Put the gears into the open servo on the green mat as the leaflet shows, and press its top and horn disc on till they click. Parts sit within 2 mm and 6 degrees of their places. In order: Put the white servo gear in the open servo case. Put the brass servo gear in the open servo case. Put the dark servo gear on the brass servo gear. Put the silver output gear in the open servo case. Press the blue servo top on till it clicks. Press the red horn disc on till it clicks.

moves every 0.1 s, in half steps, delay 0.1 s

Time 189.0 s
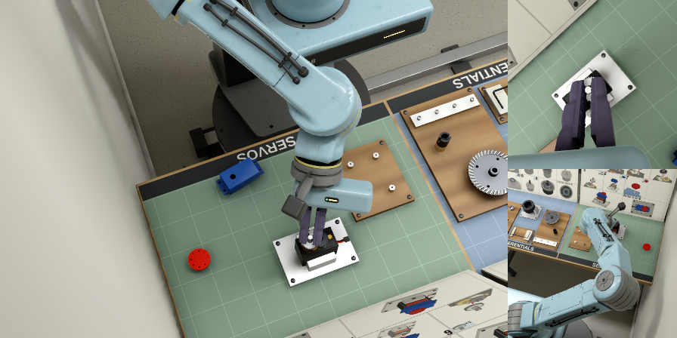C565 R507723322488575435402500518007e456652403

hold
hold
R500502500500500500510
R500500500500500500507
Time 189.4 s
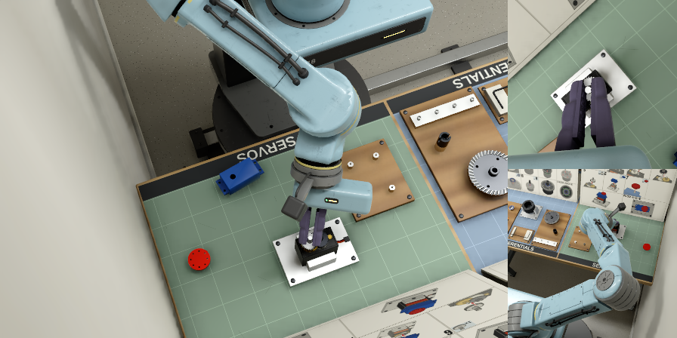C565 R507723322488575435402500519008e456653402

R500500500
hold
hold
R498498500
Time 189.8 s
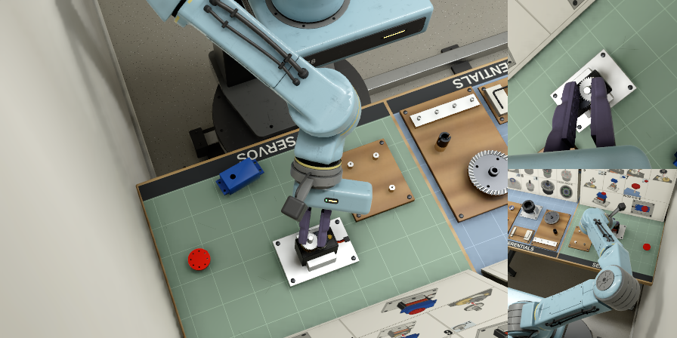C565 R507723322488575435402500519014e456652403

R498496500
R498486500
R498476500e498492511
R497468507e499486516
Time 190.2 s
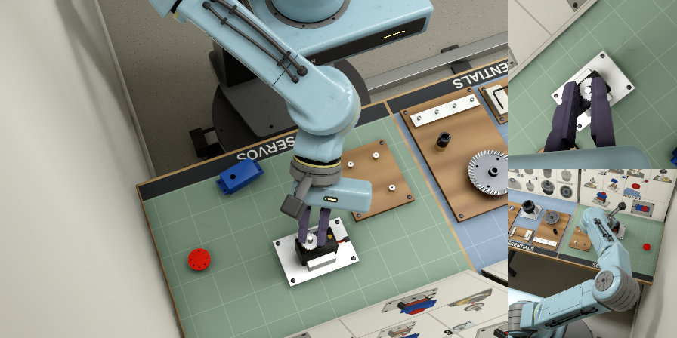C565 R506719323488575435402501519014e456651404

R495468513500504500526e502478522
R488474529502512500500e506474527
R479486545506522499500e506472529
R476496552508528498500e508472529
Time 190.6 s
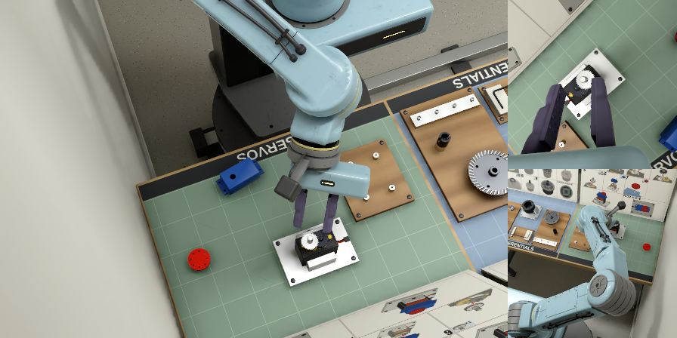C565 R504715328483577438404501527040e456646410

R474502554508532498500e509474525
R474506554507534496500e507478523
R472506553507532496500e504482522
R472510553509532496500e502486520
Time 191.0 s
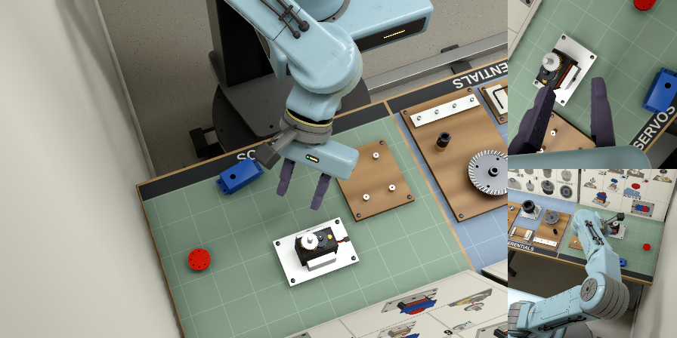C565 R498716341471581448413501550040e457641415

R473514550509532496500e500490518
R472518553507534494500e497494517
R472518551507534494500e493496516
R469522549507532494500e490500512
